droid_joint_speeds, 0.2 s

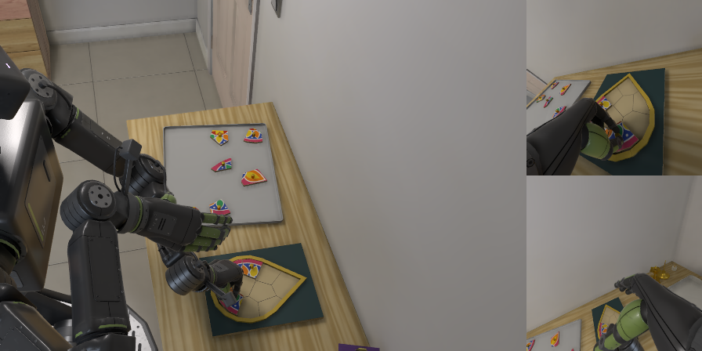R joints 105 48 -69 143 -112 91 -39, 387 -75 449, 33 66 -68, 87 -50 -6, 96, tips 15 -12 123, 21 106 124, 4 106 125, -13 107 122, -28 104 102. L joints 42 -1 -74 81 3 -104 117, 467 -37 39, 13 -12 -98, -67 -74 0, 0, tips 15 -35 124, 16 -55 125, 6 -45 65, -10 -42 58, -22 -41 53. Torso joints 395. Base. Camera 390 -673 1264, 12 63 -77, 99 -9 8

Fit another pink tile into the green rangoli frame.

[0.00, 0.00, 0.00, 0.00, 0.00, 0.00, 0.00, 0.00, 0.000, 0.000, 0.000, 0.000, 0.000, 0.000, 0.000, 0.000, 0.000, 0.000, 0.000, 0.000, 0.000, 0.000, 0.000, -0.03, 0.01, -0.01, 0.03, -0.02, -0.01, 0.02, 1.00, 0.000, 0.000, 0.000, 0.000, 0.000, 0.000, 0.000, 0.000, 0.000, 0.000, 0.000, 0.000, 0.000, 0.000, 0.000, 0.000, 0.000, 0.000, 0.00]
